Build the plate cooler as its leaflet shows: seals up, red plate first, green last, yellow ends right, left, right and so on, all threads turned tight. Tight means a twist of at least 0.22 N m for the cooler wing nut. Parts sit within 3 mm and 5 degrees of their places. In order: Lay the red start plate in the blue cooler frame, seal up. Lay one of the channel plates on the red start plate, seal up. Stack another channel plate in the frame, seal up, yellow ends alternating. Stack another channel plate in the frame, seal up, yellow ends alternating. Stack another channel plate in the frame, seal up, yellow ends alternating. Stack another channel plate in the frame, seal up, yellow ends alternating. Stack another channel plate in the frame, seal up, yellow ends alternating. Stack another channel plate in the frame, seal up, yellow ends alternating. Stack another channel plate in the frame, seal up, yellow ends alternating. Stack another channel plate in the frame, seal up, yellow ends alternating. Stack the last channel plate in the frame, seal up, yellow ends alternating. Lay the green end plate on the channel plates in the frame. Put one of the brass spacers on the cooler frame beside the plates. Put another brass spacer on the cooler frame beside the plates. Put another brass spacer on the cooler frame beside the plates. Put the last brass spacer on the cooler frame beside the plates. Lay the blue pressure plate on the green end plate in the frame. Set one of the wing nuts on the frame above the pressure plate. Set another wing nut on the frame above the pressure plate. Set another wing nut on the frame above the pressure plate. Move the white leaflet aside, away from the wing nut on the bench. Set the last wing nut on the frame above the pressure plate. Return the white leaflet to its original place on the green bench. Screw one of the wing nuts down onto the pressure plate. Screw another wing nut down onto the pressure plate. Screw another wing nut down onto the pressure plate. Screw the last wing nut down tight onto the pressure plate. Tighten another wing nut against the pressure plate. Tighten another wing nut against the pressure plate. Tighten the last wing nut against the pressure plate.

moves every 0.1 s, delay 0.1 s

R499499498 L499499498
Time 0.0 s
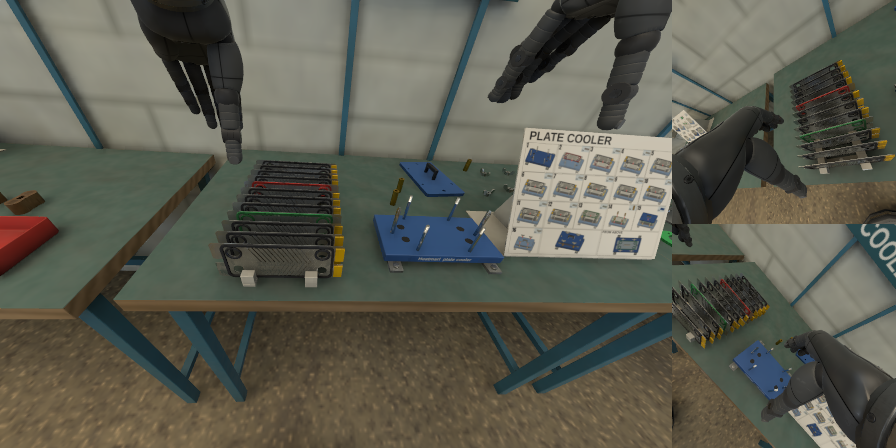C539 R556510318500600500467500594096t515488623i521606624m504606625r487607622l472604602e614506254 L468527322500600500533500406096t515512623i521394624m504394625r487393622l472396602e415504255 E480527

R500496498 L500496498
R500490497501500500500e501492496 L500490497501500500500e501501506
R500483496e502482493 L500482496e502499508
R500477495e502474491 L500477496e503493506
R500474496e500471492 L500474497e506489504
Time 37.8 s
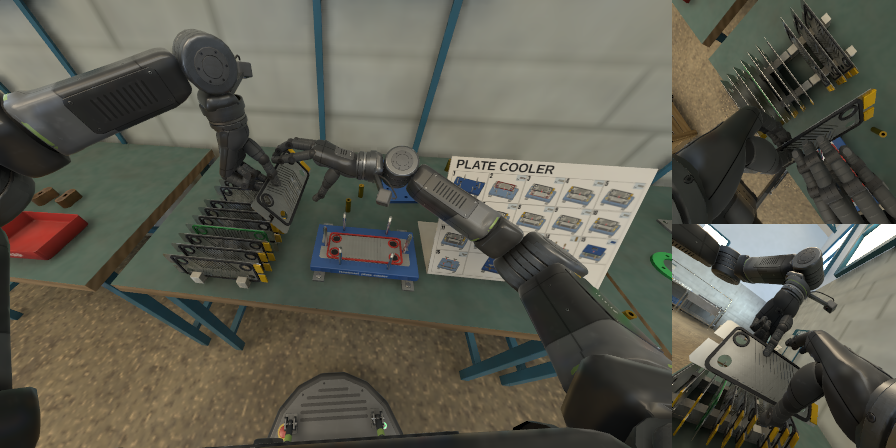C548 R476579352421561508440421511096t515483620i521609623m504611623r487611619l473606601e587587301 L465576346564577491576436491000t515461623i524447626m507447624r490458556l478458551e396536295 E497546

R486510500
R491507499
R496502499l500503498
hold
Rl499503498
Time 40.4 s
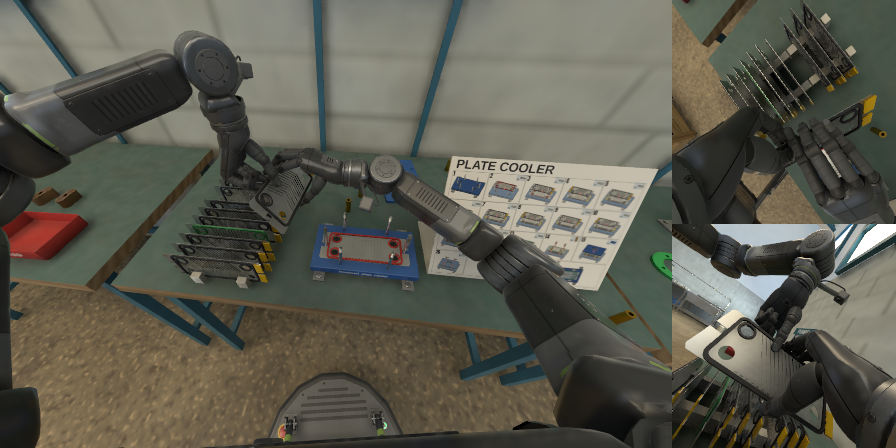C548 R470583353421561508440421512085t521492623i523599626m503586626r486587623l472596606e581591302 L465577346564577492576436490000t515461624i524447626m507447624r490458556l478458551e396537295 E497546

hold
L500498499
Lt502483494i497510496m499506497r500499499
Lt501492498i499505499m499503499r500499500
Lt500501500i500499500m500499500r500501500
Lr500501500
Lt500502499i500498499m501499499
Ri500497501m500496500 Lt500502499i500498499m500498499
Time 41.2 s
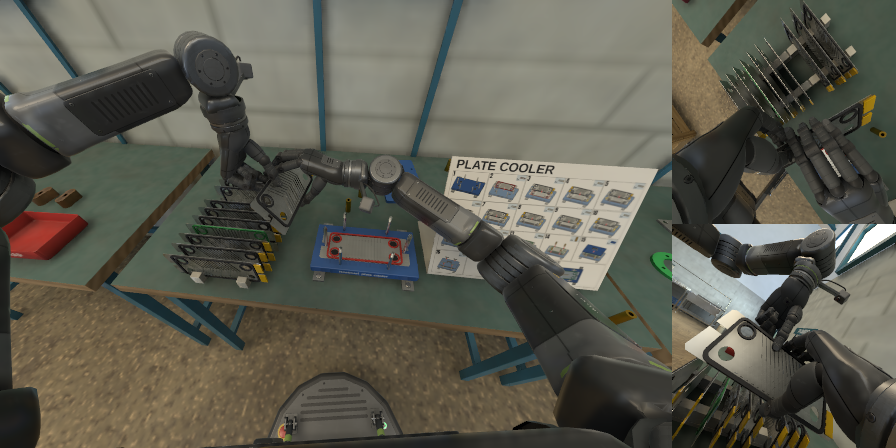C548 R470584353421561508440421511085t519491623i523596627m503586626r485587623l472596606e581591302 L465577346564577492576436490002t515463624i524445626m507445625r490458556l478458551e396537295 E497546

Lt500504500i500497500m500497500
Lt500507501i500490500m500491500r500501502l500501501
Lt500505501i499492500m499491500r500501506l501502505
Lt500504501i499495500m499493500r500501505l500501504
Lm499499501l500501503
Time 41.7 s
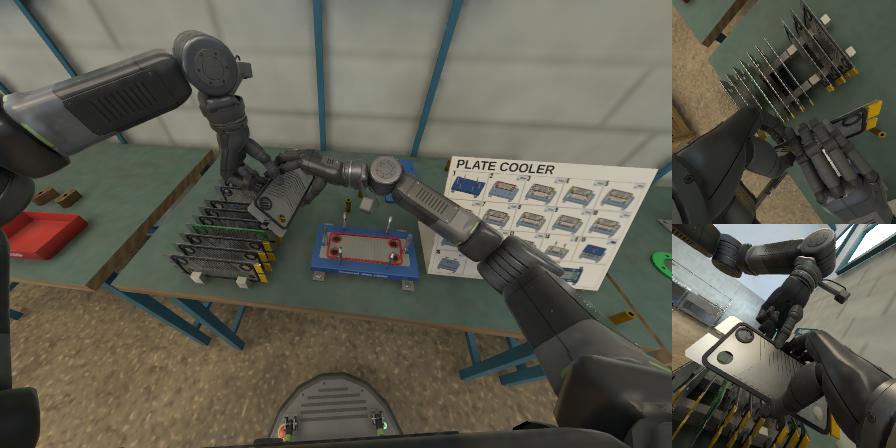C548 R470584353421561508440421511085t519491623i523596627m503585626r486586623l472596606e581591302 L465576346564577492576436490017t515469624i524437625m507437625r490459558l478460553e396537295 E497546

Rr500496500e498503499 Lr500499504l500500502
Rr500495500e495508497 Lm500502500
Ri500497501e493511496
R502500498r501494500 L498496499r500500502l500500502
R503501498m500496500 L494492500
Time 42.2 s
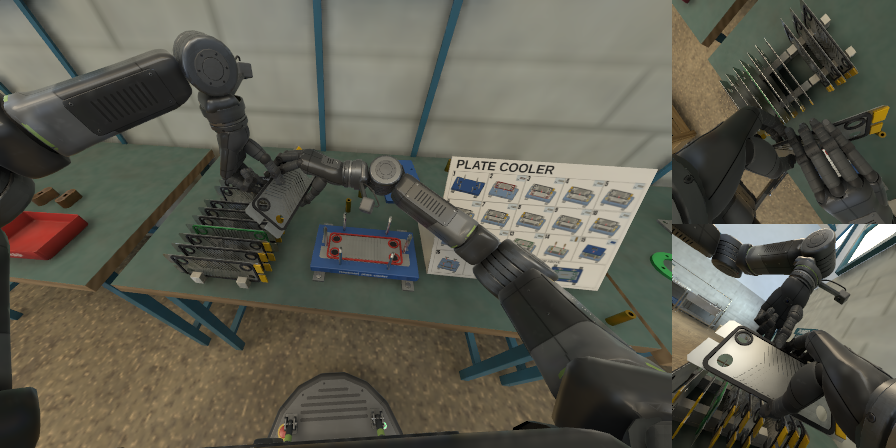C548 R470584353421561508440421511084t518491623i523596627m503584626r486584623l472596606e579594300 L465577346564577492576436490020t515470625i524436626m506435625r490459565l478460557e396536295 E497546

R510504497498503499500 L488485503501501500500m500501500r500501501
R517507495497507497500 L481482506502504501500l501500501
R518507494496509496500 L483487509503507502500
R515505495495509496500 L488495511503508503500
R512503496495509496500 L492501512503509504500
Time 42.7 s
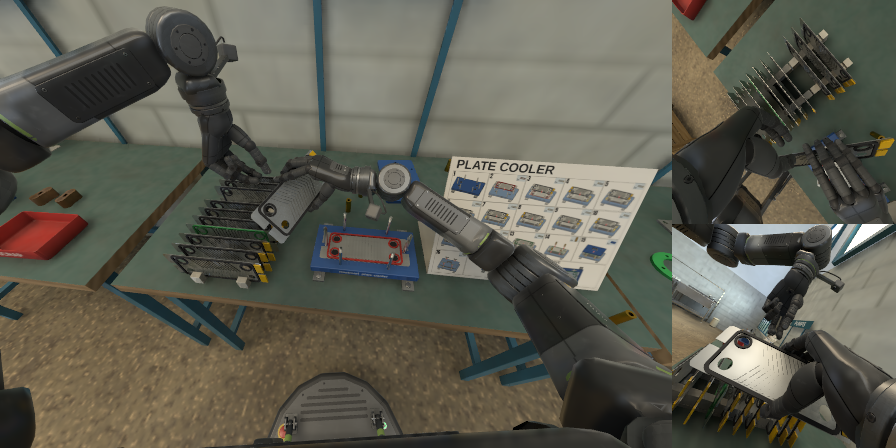C548 R476587352425565513438424521083t518490623i523595627m503583626r486582623l472596606e590591298 L457570350562578490576437483020t515470625i524436626m506436625r490460566l479460559e394535294 E497546

R512502496496509495500 L492502512504509504500
R511502496496509495500 L493502511504509503500
R511502496495509496500 L493502511504509503500
R512502494495509496500e516473499 L492503512505511503500
R512502493495509496500e510496494 L492505514505512504500
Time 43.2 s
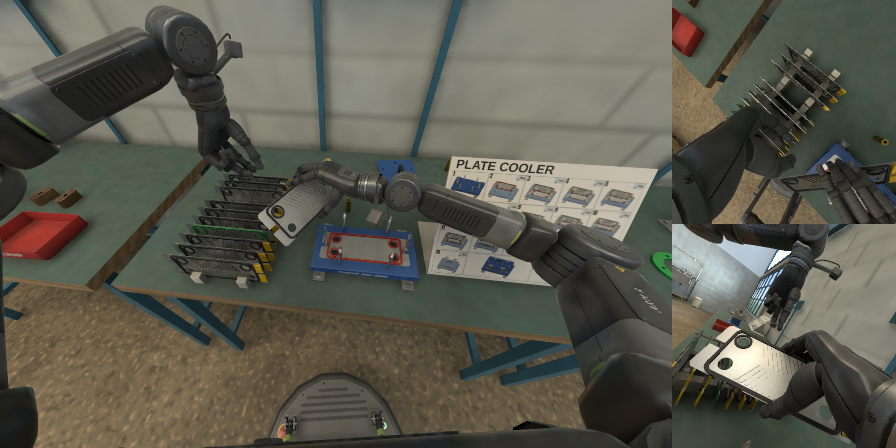C548 R483590350433572519437432538083t518490623i523595627m503583626r486582623l472596606e600575298 L452572356555582485575444466019t515470625i523436626m506436625r490460566l479460559e396535295 E497546

R512502495494511495500e505515491 L492506515506512504500
R512503497494512495500 L493506515506512504500
R512502497495512495500 L492506515506512504500
R512503496495511495500 L491507516506513504500
R519506494491517491500 L487511526509521507500
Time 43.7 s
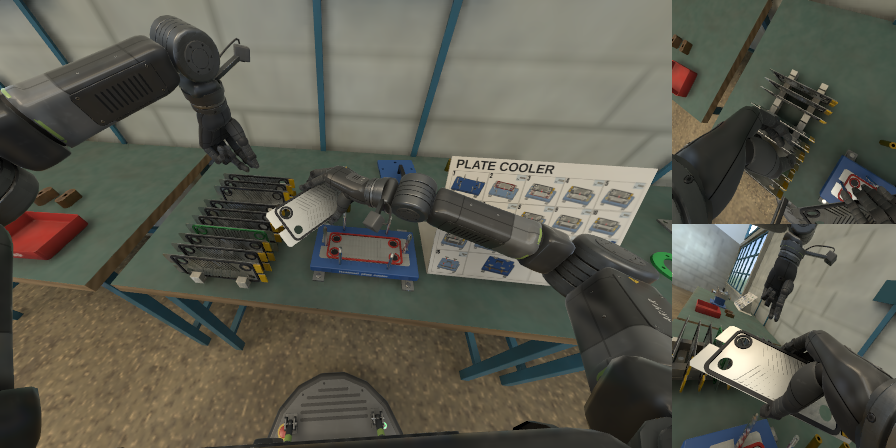C548 R489592349443579524441441555083t518490623i523595627m503583626r486582623l472596606e602582294 L448576364546587482569452446019t515470625i523436626m506436625r490460566l479460559e397537296 E497546

R528508492487526488500 L482516537513530510500e506508505
R533509491485531486500 L478519544515536511500e505510506
R534511491484532485500 L476520545516537512500
R534510492484531485500 L476521545516537512500
R533512492484530485500e484488517 L477523543516536511500
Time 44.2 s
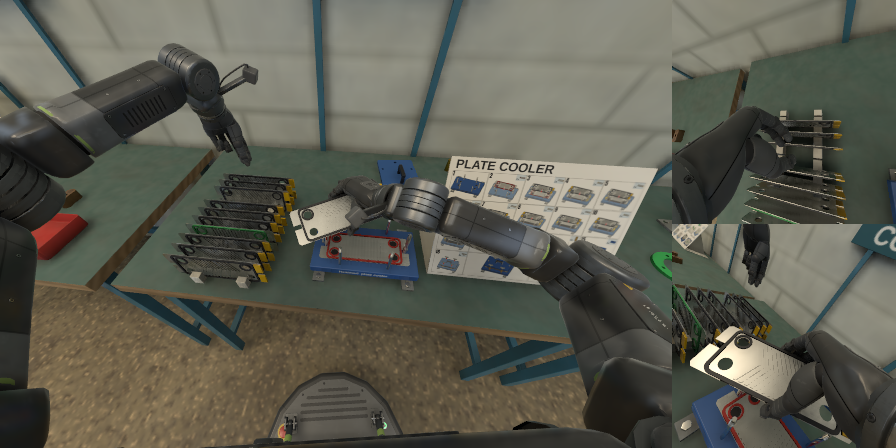C548 R506598345476595522470471591083t518491623i523595627m503583626r486582623l472596606e599584295 L436586387517597485528481406019t515470625i523436626m506436625r490460566l479460559e400544300 E497546

R529511493487526486500e484490515 L481523535514530509500
R524511494489521488500e486495511 L486526526511522507500
R515510495492513493500 L492523514507512504500
R507507497496506496500 L497517505503505501500
R502504498 L500508500
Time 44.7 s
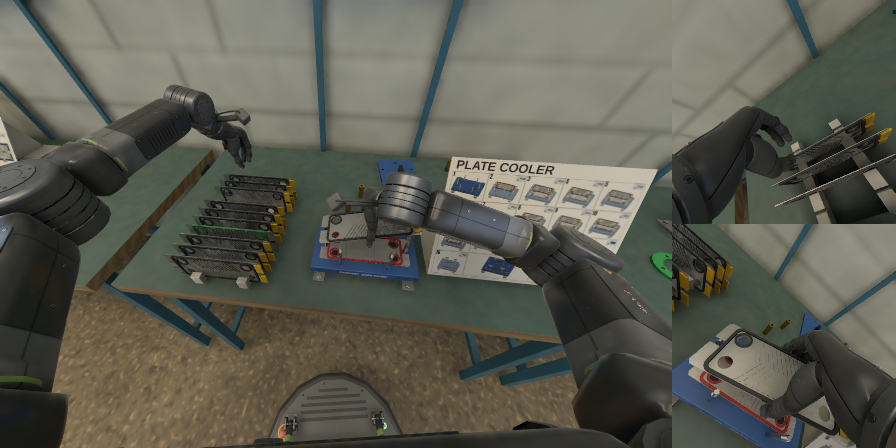C548 R519604342498600508503492600083t518491623i523595627m503583626r486582623l472596606e594582299 L428599401501600499489499401019t515470625i523436626m506436625r490460566l479460559e403552302 E497546

hold
L501499499
R500499499500500500500 L501499499
Lt500498500i500503500m500502500
R501500499500500506500 L501504498t500496499i500503499m500502499
R502502499501500514500 L500511498t500499500i500502500m500501500
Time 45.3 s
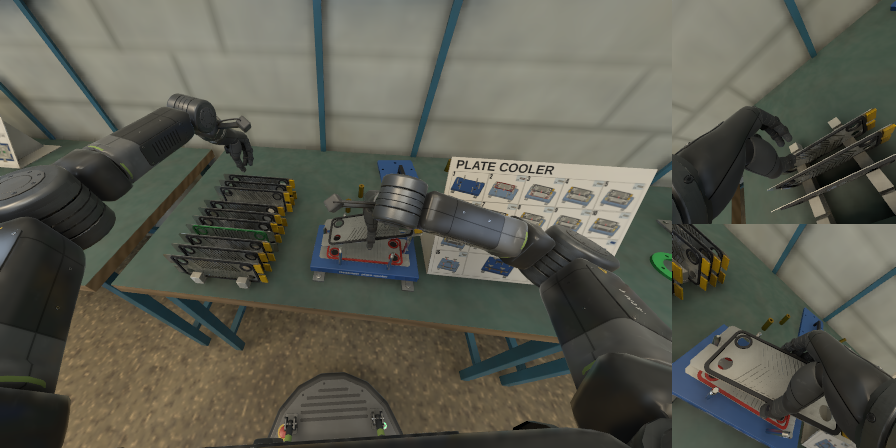C548 R519606342499600507505493600083t518491623i523595627m503583626r486582623l472596606e595583298 L428601402501600500487500401017t515469625i524437626m506437625r490460566l479460559e403554302 E497546

R503506498502500520500 L500517498t500496499i500502499m500502499
R503509498503500523500 L501520499t501490498i499505499m500504499r500500498l500500498
R502512499502500517500 L501520499t499500500i500501500m501500500r499500500l500501500
R501515499 L501516499t500497499i500502500m500501500r500500499
R499520500 L500512499t499505501i501497501m500499501r500500501
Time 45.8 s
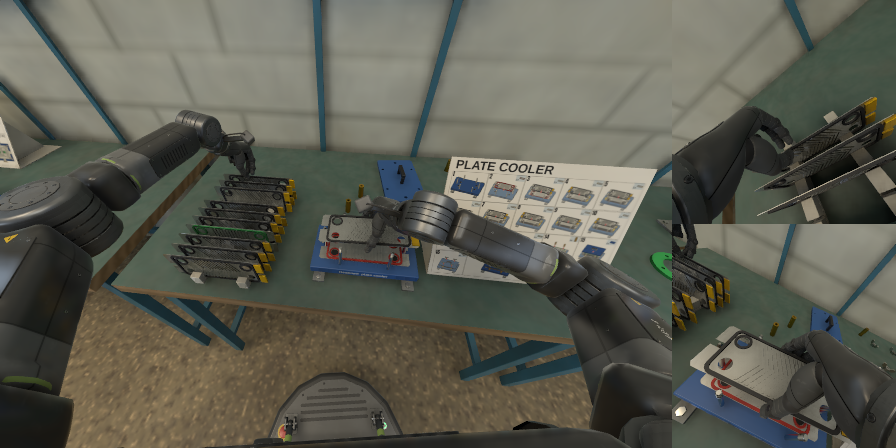C548 R519611342468594510507492599083t518491623i523595627m503583626r486582623l472596606e605590286 L428612402501600500488500401008t515463623i523441625m507440624r490460565l479461558e404560302 E497546

R499525499e502508493 L499509499t500503501l500500501
R500523499 L499505499
R501518499
R501511498
hold
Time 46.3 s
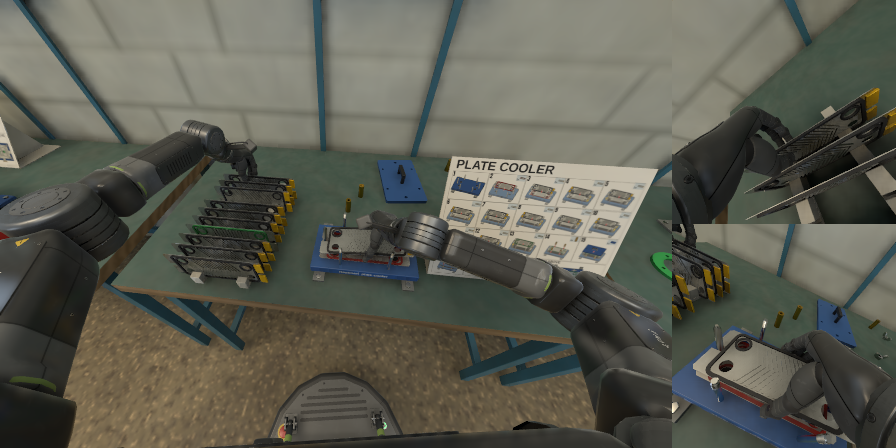C548 R519622342469594510507492599083t518491623i523595627m502583626r486582623l472596606e606593283 L428615402501600500487500401013t515467624i524439626m506439625r490460566l479461560e404561302 E497546

hold
L500499499500500501500
Rt499506501r500497500 Lt500498500i500502500m500502500
Rt499502500i500499500m500499500r500499500 Lt500495500i500505500m500505500
Rt500499500i500501500m500501500r500501500 Lt500495500i500506500
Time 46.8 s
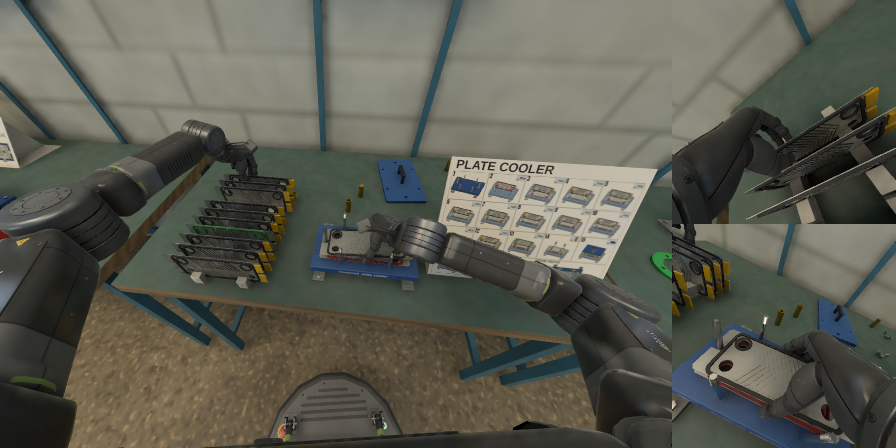C548 R519623342469594510507492599083t518491623i523595627m502583626r487582623l472596606e606594283 L428615402500600500487500401013t515467624i524439626m506440625r490460566l479461560e404561302 E497546

Ri500501500l500501499 Lt500495500i500506500m500505500
Rt500498500i500502499m500502500r500502500l500502499 Lt500495500i500506500m500505500
Rt500498500i500503499m500503500r500503500l500503499 Lt500497500i500505500m500505500
Rt500496499i500506498m500505500r500506500l500504498 Lt501494497i499504498m500502498
Rt498494498i499515494m501515499r501512499l500505497 Lt502485494i498506497m499505497r500500497l501499498
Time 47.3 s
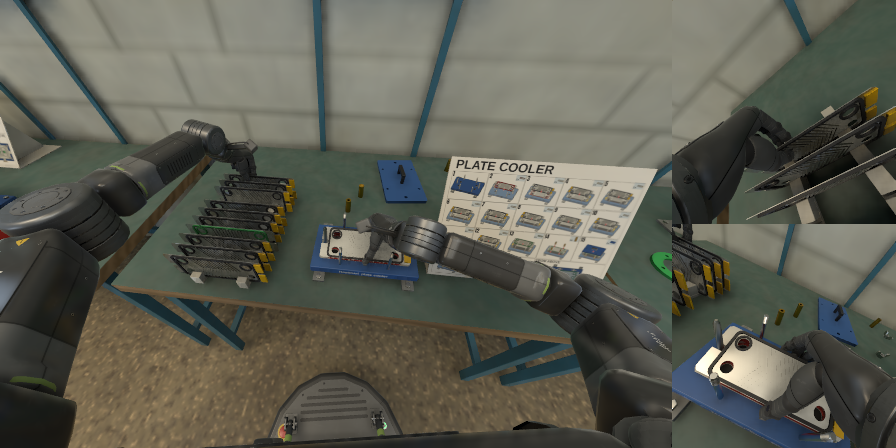C548 R519623342469594510507492599088t518488623i523597627m502585626r487584623l472598605e606594283 L428615402500600500487500401001t515463625i525446626m506446626r490460566l479461560e404561302 E497546

Rt498492496i498515493m501524497r501527497l500511493 Lt503477490i497509495m499508495
R500498499t498496497i498515492m502522496r501522496l499513492 L500497499r500500497l501500497
R500496499t499500499i499507496r500515496l499508495 L500496498i497511495r500500497l500500498
R500488500i500502499m501504499l498504497 L500491499t502480492m499509495r500500497l500500498
R501478500t499501501i500498502r500501499 L501485499r500500497l500500498e500491501
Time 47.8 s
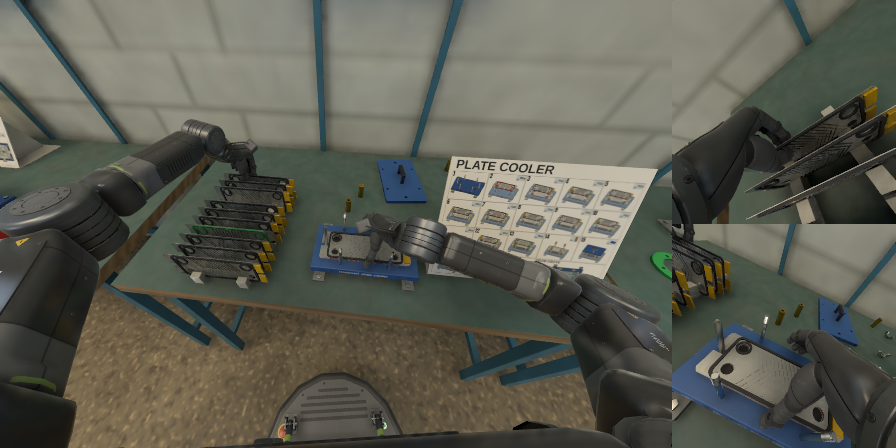C548 R519623341468594510507492599096t516481619i521616618m504612623r488611619l473609599e606594283 L428615402500600500487500401000t515460624i524446625m506446625r490460562l479461557e404561302 E497546

R502465500i500497502m500499500l498502499 L502476499e499486500
R502454500501500501500i500496502 L501469498r500500497l500499498
R498450500503496502500i500497502l499500500 L501459499
R492455501507490502500l500499501e502481509 L501452499r500499498l500499498
R486463503512483504500 L503451495499497498500
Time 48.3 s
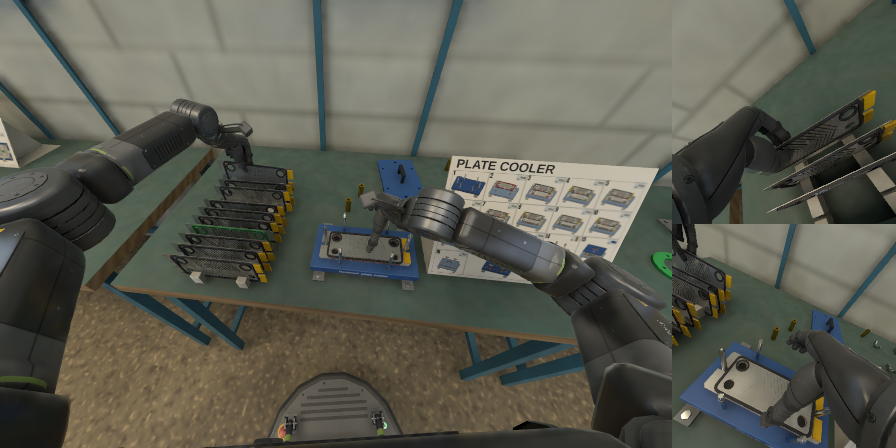C548 R518602342466593512503489599096t515482620i521612621m504611623r488612619l471610599e605585289 L428599402500600500488500401000t515460624i523447625m505447624r490460558l479460553e404551302 E497546

R481470504515478506500 L506456489497493497500r499499499l500499498
R478474505518475507500 L513468480494485495500
R478475505519473507500 L519480471491477493500e495482496
R478476505519472507500 L523489464488472491500r500499499e494485494
R478475506519473507500 L523492461487470491500e496487496
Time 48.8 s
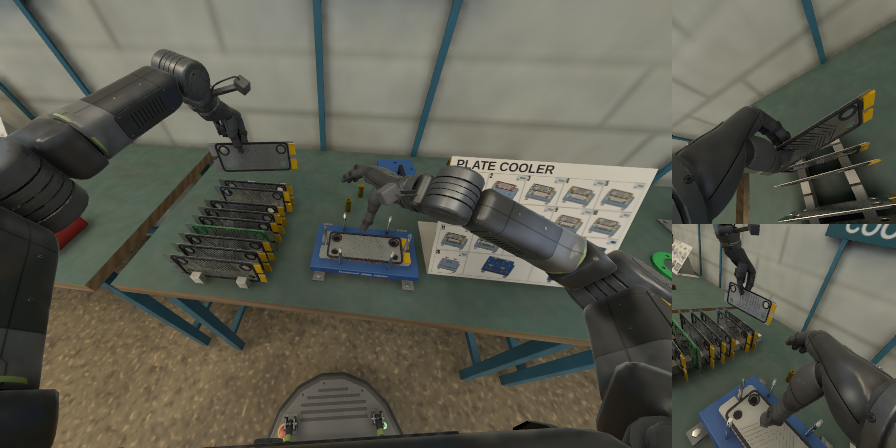C548 R508588345452586520468462587096t515482621i521611622m504611623r488612619l471609599e608583287 L433583394508599492508492401000t515460624i523447625m505447624r490459557l478458551e401543300 E497546

R479477506518475507500 L523494462487470491500e498489496
R480478506516477507500 L521494465488473491500r500498499
R482481506515479507500 L520495467489475491500
R483482507514481506500e487500513 L518496469490477492500
R484482506513482505500e475521513 L517496471490478493500
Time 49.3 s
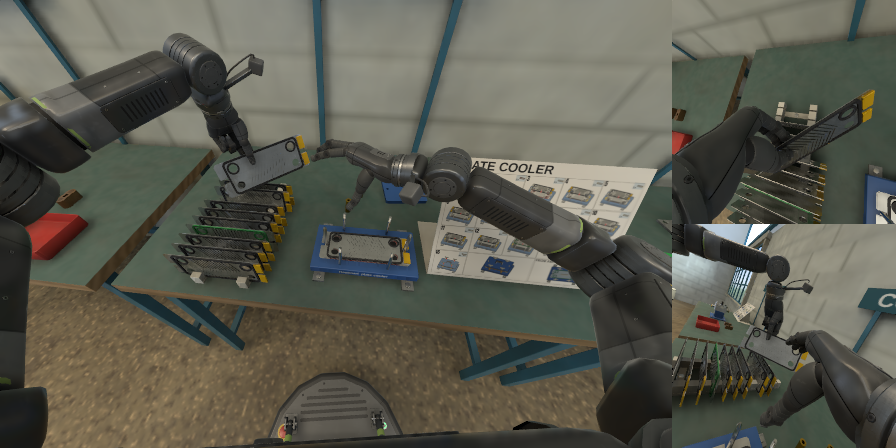C548 R496576348434573519442435550096t515482621i521611622m504611623r488612619l471609599e608576291 L445580375531593482552468421000t515460624i523446625m505447624r490457556l478458551e399538298 E497546

R483483504513481505500e463536513 L519496469489477492500
R482486504514481506500e457534514 L523494464488473491500
R483494504512484505500 L524495460487470490500
R486504502508490503500 L524494459487470490500
R490510500503495501500 L520495465489475492500
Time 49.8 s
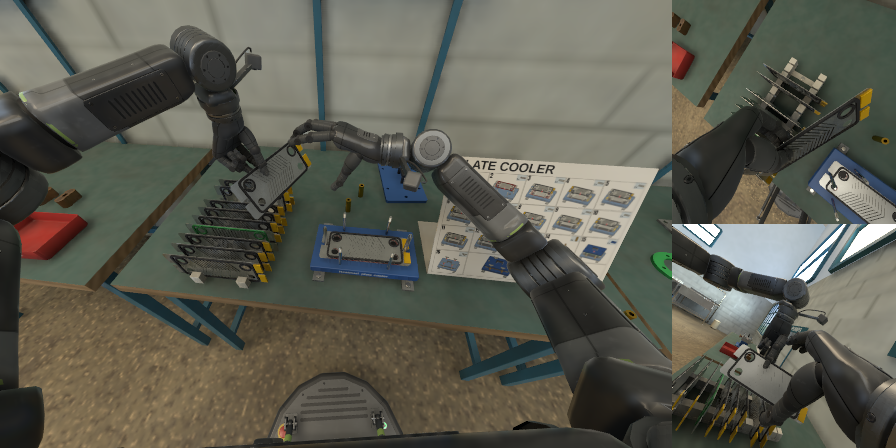C548 R487568351423563511438422513096t515482621i521611622m504611623r488612619l471609599e590589298 L457577357553584485574446461000t515460624i523446625m505447624r490457556l478458551e398537297 E497546

R494510499 L516496474492482494500t501480492m500508497e497497497
R497507500501500500500 L510498484495489496500e499498499
hold
hold
L500499499
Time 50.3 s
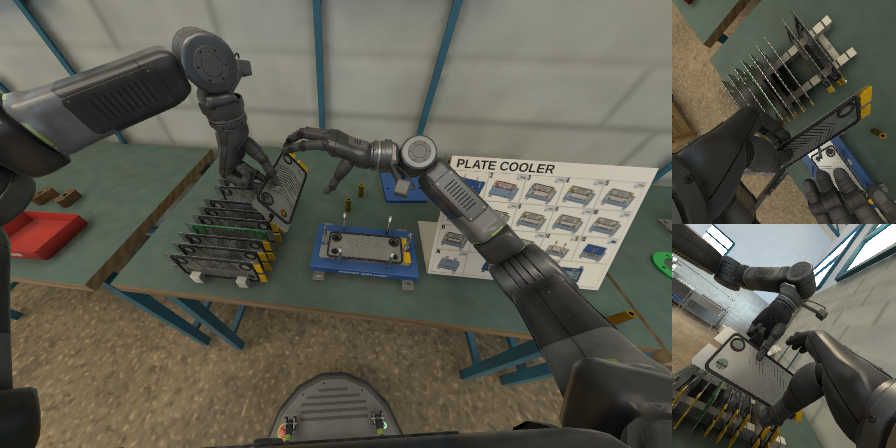C548 R483573352422562509439421508096t515482621i521611622m504611623r488612619l471609599e586593298 L464576346563577492576436491000t515460624i523446625m505447625r490457556l478458551e396537296 E497546

hold
R498500498 L501498499500500499500
R493504499499500501500
R486510501497500503500 L500499499
R480515502496500504500
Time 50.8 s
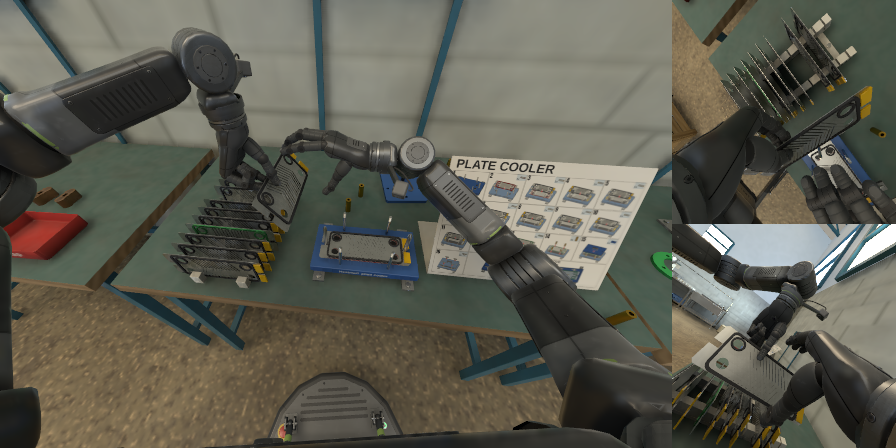C548 R482574352422562509439421508096t515482621i521611622m504611623r488612619l471609599e585594298 L465576346564576492576435491000t515460624i523446625m505447625r490457556l478458551e396537296 E497546

R477517501497499503500
R477516501498499502500
R481512500
R488508499
R493505499
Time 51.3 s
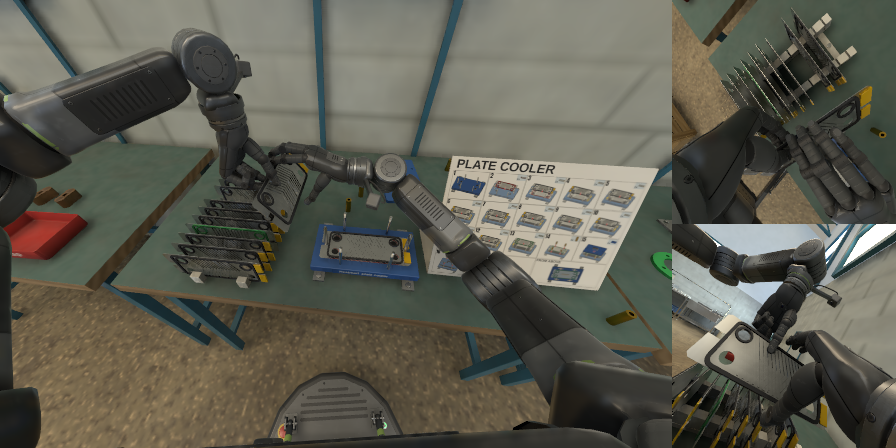C548 R470582353419558505443419512096t515482621i521611622m504611623r488612619l471609599e574600298 L465576346564576492576435491000t515460624i523446625m505447625r490457556l478458551e396537295 E497546

hold
hold
hold
hold
Rt500502501i500497501m500495502r500496502l500497502
Rt501510504i500492503m499492502r499492502l499496503
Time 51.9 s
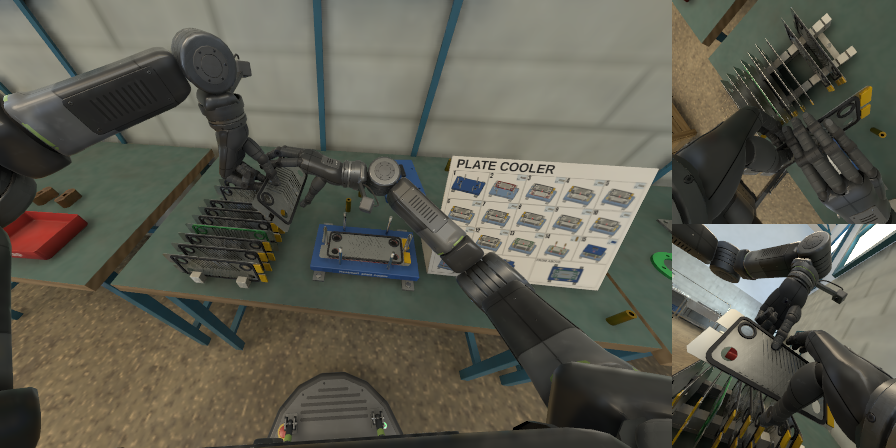C548 R469584353419558505443419512096t515482621i521611622m504611623r488612619l471609599e573600298 L464576346564576492576435491000t515460624i523446625m505447625r490457556l478458551e396537296 E497546

Rt501509503i501492503r498492502
Rt502517504i502492502m499492501r497492502l499497502
Rt502517503i501492502m500492501r498492502l500496502
Rt502516503i500492502m500492501r499492501l501496502
Rt502516502i500492502m500492501r500492501
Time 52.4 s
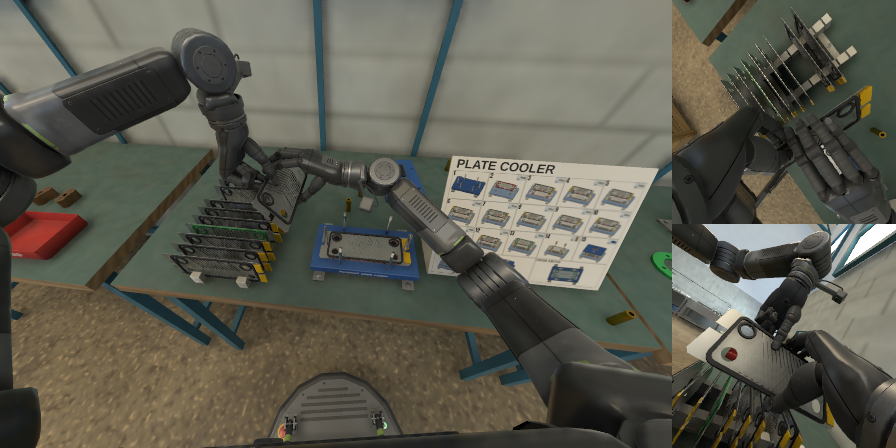C548 R469584353419558506443419511085t517499625i523601625m503598625r485599622l471602603e573600298 L464576346564576492576435491000t515460624i523446625m505447625r490457556l478458551e396537296 E497546

Rt503517501m500492500r501492501l501498501
Rt502518501m500492500l501498501
Rt500517501m500492500r501493501l501498501
Rt498517501l501498501
Rl501498501
Lt500485495i498509497m500506497
Lt500495498i499503499m500502499
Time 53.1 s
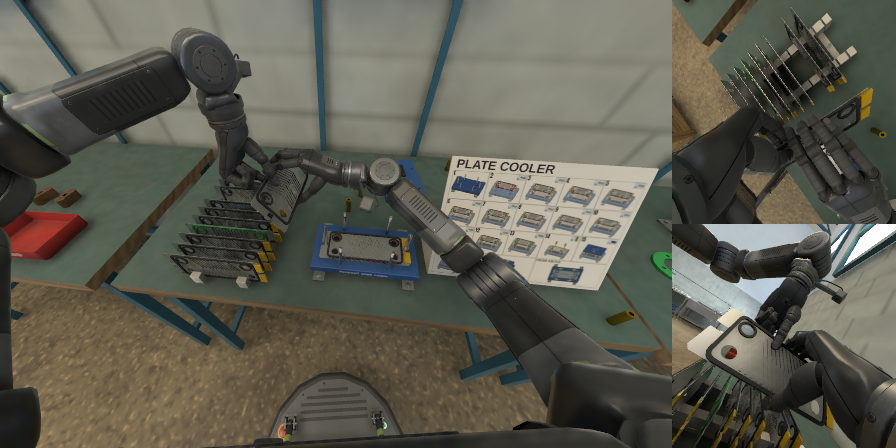C548 R469584353419558505443419511082t519499625i523599625m503593626r485596622l472598605e573600298 L464576346564576492576435491000t514460624i523446626m505447625r490457556l478458551e396537296 E497546

Lt500501500i500499500m500499500
Lt500501500i500499500m500499500
Lt500502500i500498500m500498500
Lt500502500i500498500m500498500
Lt500506500i500494500m500494500r500501501l500501501
Lt500507500i500492499m500491500r500501502l500501504
Li500494500m501493500r500502506l500501503
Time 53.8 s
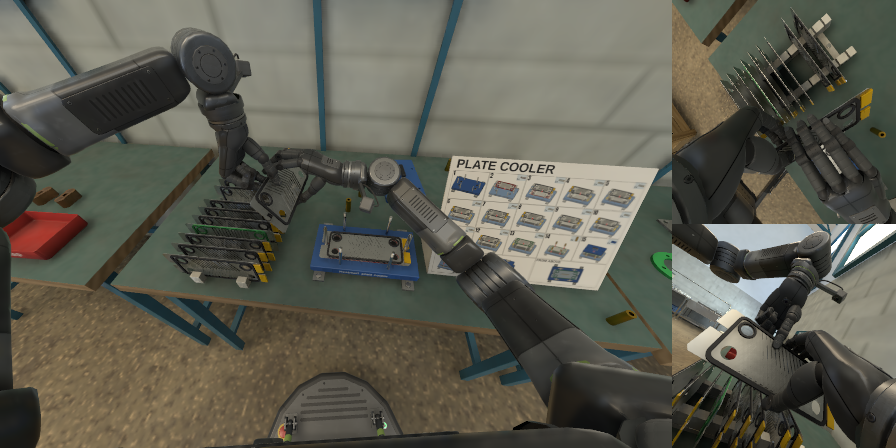C548 R469584353419558505443419511082t519499625i523599625m503593626r485596622l472598606e573600298 L465576346564576492576435491010t514466624i523441626m505441625r490457556l478459552e396537296 E497546

Lt501503500i500497500r500501504l501501505
Lr500502506l501501504
R502500499 L497495499r500501505l501501504
R505502498 L493491500
R513506497502495498500 L486485503501503501500
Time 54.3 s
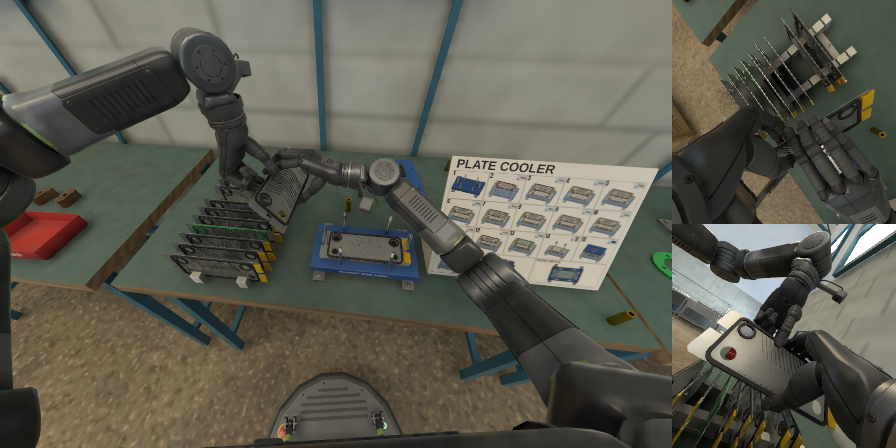C548 R469584353419558506443419511082t519499625i523599625m503593626r485596622l472598606e573600298 L464575346564576492576435491019t515470624i523436626m506436625r490460564l479461558e396537295 E497546

R521510495505489495500 L480483508503507502500r500500501l500500501
R527511495509480491500e503483510 L477491518507515505500
R531511493513473487500 L476503528510524508500
R534509493515468485500 L476513535513532511500
R533509492515466484500 L477519538515536512500
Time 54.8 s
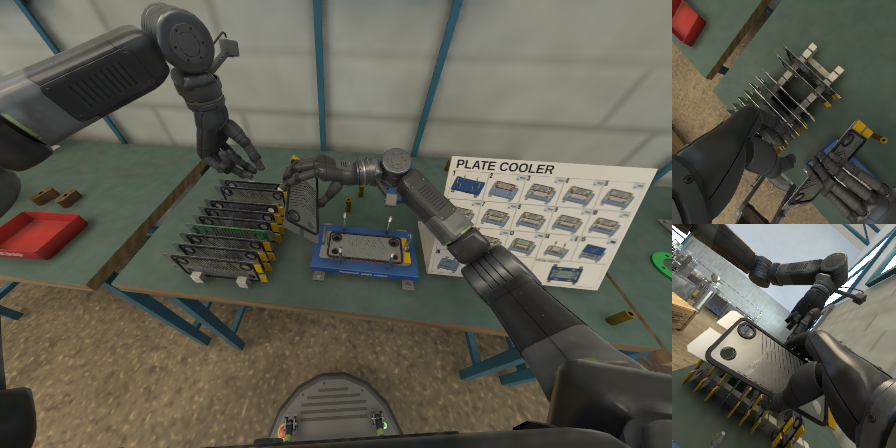C548 R481590351427568493433427485082t519499625i523599625m503593626r485596622l472598606e575595301 L453571354556581486575442469019t515470624i523436626m506436625r490460566l479461559e395535294 E497546

R533508491515466484500 L477520539516537512500e501507503
R533509490515466483500 L476520539516537512500
R532509490515466483500 L476520538516537512500
R531509489515466483500e486462514 L477522537516537512500
R533510489516465483500e495458511 L476522538517538512500
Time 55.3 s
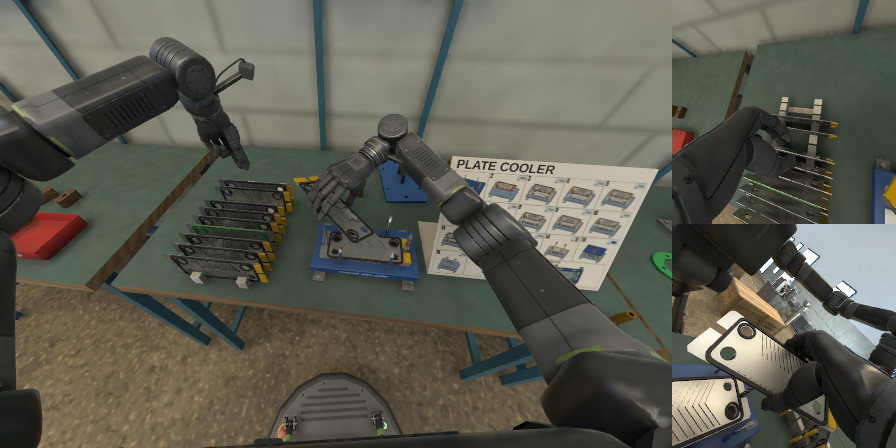C548 R499597346459589479444458429082t519499625i523599625m503593626r485596622l472598606e567578311 L439582375525595481543472415019t515470624i523436626m506436625r490460566l479461560e395541296 E497546

R533510490515466483500e500460507 L478523536516536511500
R529511490513471485500e502468505 L482525528513529509500
R523511492510478488500e504477502 L488527519510520507500
R516509494506486493500e503485501 L494522511507511504500
R507506496502494497500e499494501 L499516503503504501500
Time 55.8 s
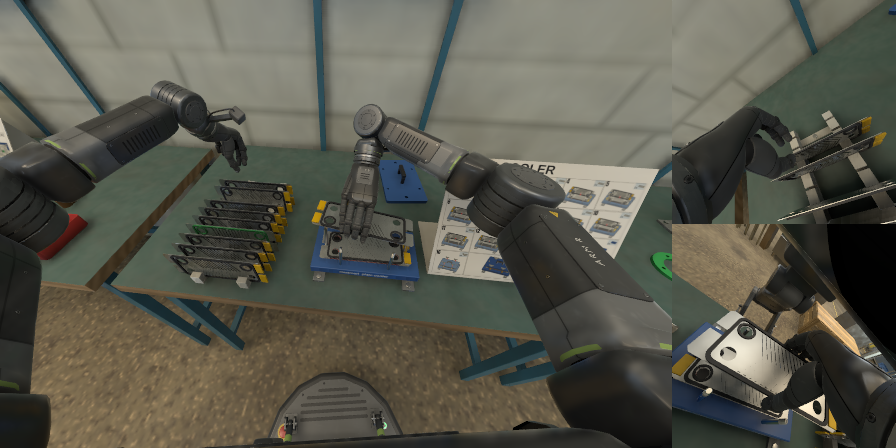C548 R516604341494599490485490402082t519499625i523599625m503593626r485596622l472598606e568560314 L427596392501600497491497400019t515470624i523436626m506436625r490460566l479461560e395550296 E497546

R503502498501498499500 L501508500
R501500499 L501502499
hold
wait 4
L502498498
hold
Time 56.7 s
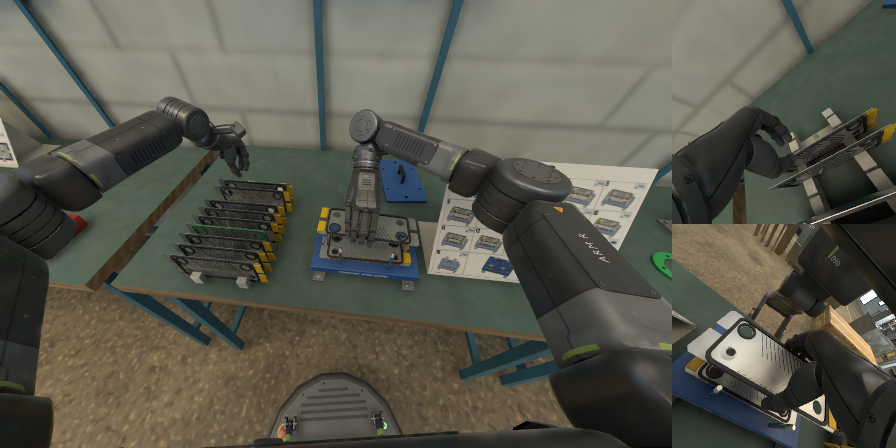C548 R517606341498600492490492401082t519499625i523599625m503593626r485596622l472598606e569559314 L427601394500600500488500401019t515470624i523436626m506436625r490460566l479461560e394553296 E497546

hold
hold
R501503499500500498500 L501505499t500499500i500501500m500501500
R501509498499500496500e493498501 L501513499t500494499i500504499m500503499r500500499l500500499
R500513498e493496501 L500519499t500498500i500503500m500502500r500500501l501500500
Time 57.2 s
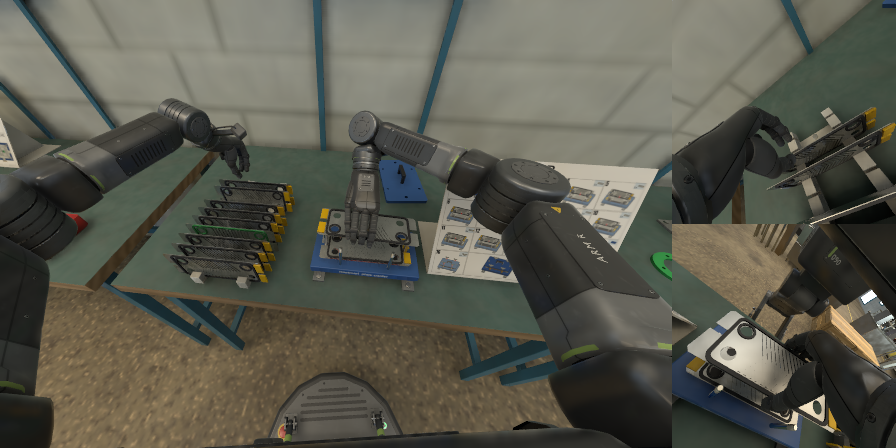C548 R517608341501600491490492401082t519499625i523599625m503593626r485596622l472598606e567559315 L427604394500600500488500401017t515468624i523437625m506437625r490460566l479461559e394554296 E497546

R500515499500500499500e495497501 L500521499t500496499i500503499m500502499r499500500
R501520499e495501501 L501519499t501490497i499505498m500505498r500500498l500500498
R502524499e496506500 L501516498t500499500i500501500m500501500r499500500l499500500
R501522499 L501510499t500496499i500502500m500502500r500500499l500500499
R501518499 L501508498t500494498i500504499m500503499r500500497l501499498
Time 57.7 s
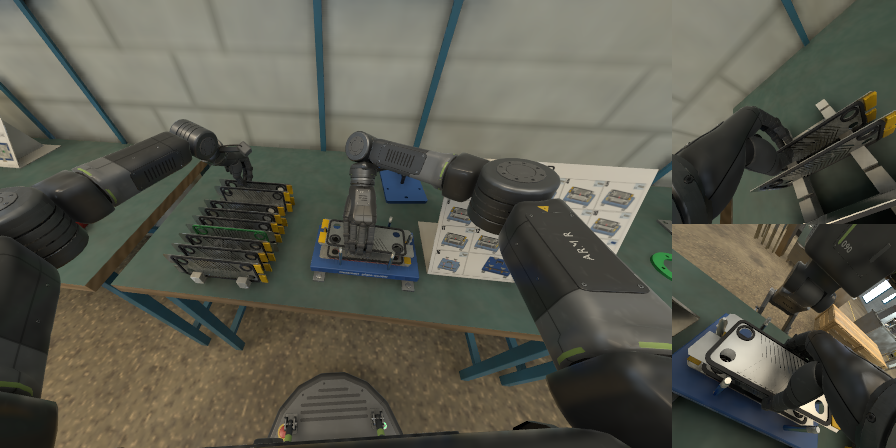C548 R517618341502600491490491401082t519499625i523600625m503593626r486595622l472598606e566559315 L427613394500600500488500401006t516462623i523441625m506440624r490460565l478461559e395558296 E497546

R501509499 L501503499t499505502i500498501m500499501r500500501l501500501
Lr500500502
Lt500509502i501495501r500500502l500500502
Lt500503500i500498500r500500501l500500501
hold
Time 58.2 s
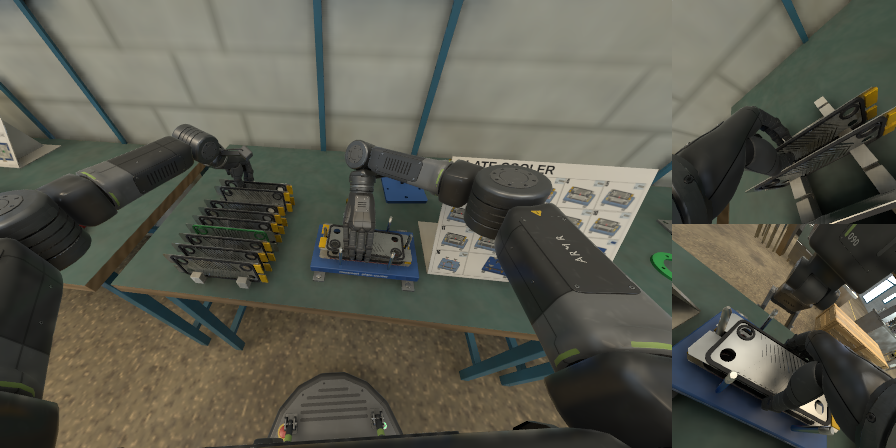C548 R517622341502600491490492401082t519499625i523600625m503593626r486595623l472598606e565562315 L427615394500600500488500401013t515467625i524439625m506439625r490460566l479461559e395559296 E497546

hold
Li500501500
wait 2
Rt499509501i500497501m500497500r500497500l500499501 Lt500496500i500505500m500505500
Rt501500500i500499500m500499500r500499500l500499500
Rt500499500i500501500m500501500r500501500l500502499 Li500505500m500505500
Rt500499500i500502500m500502500r500502500l501500499 Lt500496500i500505500m500505500
Rt500499500i500501500m500503500r500503500l500504498 Li500505500m500505500
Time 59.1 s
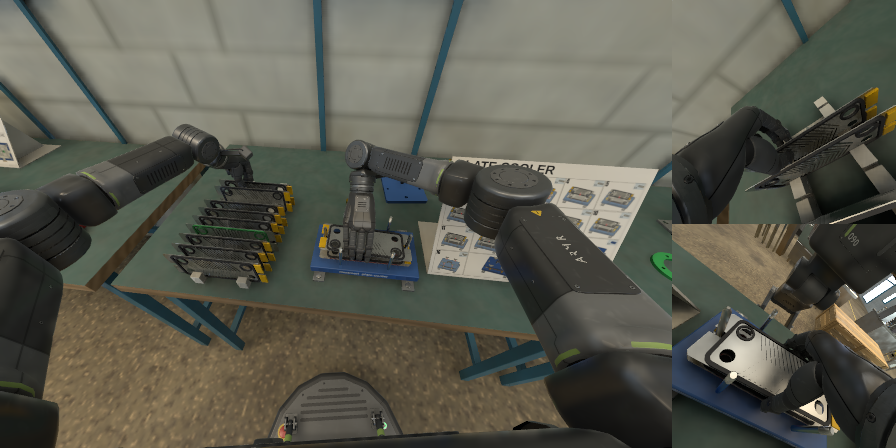C548 R517622341502600491490492401086t519496625i523601625m503594626r486596622l472598605e565562315 L427615394500600500488500401004t515463624i524444625m506444625r490460566l479461560e395559296 E497546

Rt500499500i500502500m500503500r500503500l500504498 Lt500496501i500505500m500505500
Rt499492498i499507497m500513499r501506499l500511494 Lt501494498i499503498m500503498r500500499l500500499
Rt497488496i499511495m501517496r501510498l500511493 Lt502485494i498506497m499506496r500500497l500500497
Rt497489496i499507496m501516496r501511497l501509493 Lt503478490i497509495m499509494l501500497
Ri499505497m501506497l500507495 Lt502480491r500500497
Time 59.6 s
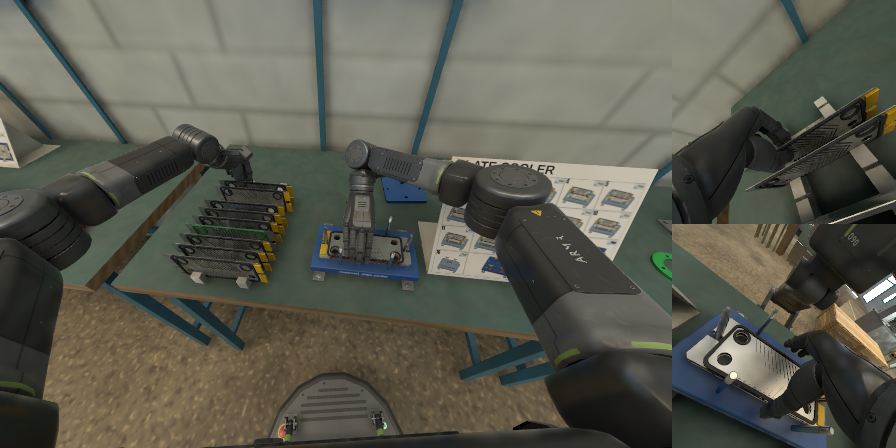C548 R517622341502600491490492401096t517488623i522607624m503610624r486606621l472609599e565562315 L427615394500600500488500401000t515461624i523447625m506447625r490460564l478461558e395559296 E497546

Rm501500500r501504498 Lt502480492i498511496m499511495r500500497l501499498
R502498499t499499499m500497500l499501500 L501497499l501499498
R502492499l500498502 L501493499r500500497l500500498
R501484499m500499500l500496503 L501487499r500500497l500500498
R501472498t500499500l500496503 L501479498
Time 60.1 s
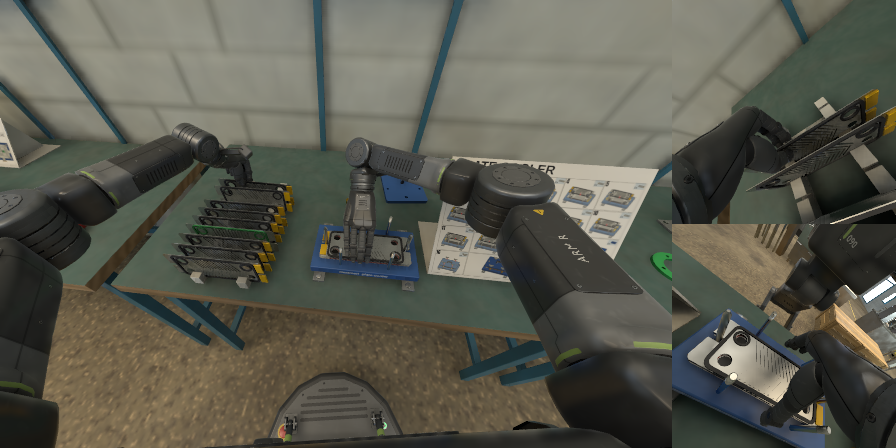C548 R518620341502600491490492401096t515483620i521607624m504611622r487612619l472613596e566561314 L427614394500600500488500401000t515461624i524448625m505448625r490460560l479460555e395559296 E497546

R501460498 L501471498m500509495r500499497l500499498
R499455499499503501500e501478501 L501461499
R496456501497507503500e500480500 L501452499e503478502
R493463503495514506500e501489500 L503452497499498500500r500499499l500499498e504476502
R488469506493521510500e505498499 L506454493497495498500e505477501
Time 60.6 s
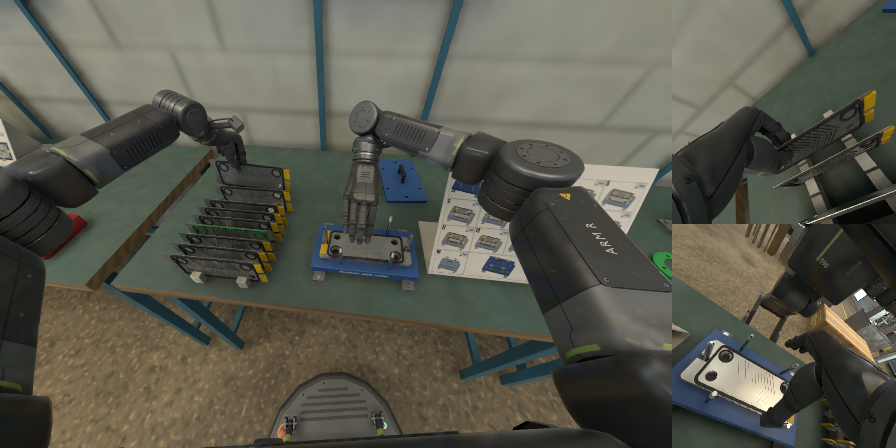C548 R516599341498599489483488402096t515482620i521607624m504611622r488612619l472609599e567552315 L427595393500600500488500401000t515462624i524448626m505448625r490459557l478459552e394552296 E497546

R486476506491526513500e510504499 L513464486495488496500
R484478506489528514500e515507497 L519476477492480493500r500498499
R484478506490528514500 L524486471489474492500
R483479506490528514500 L525491467487470491500
R484478505490528514500e525525492 L527492466487469490500
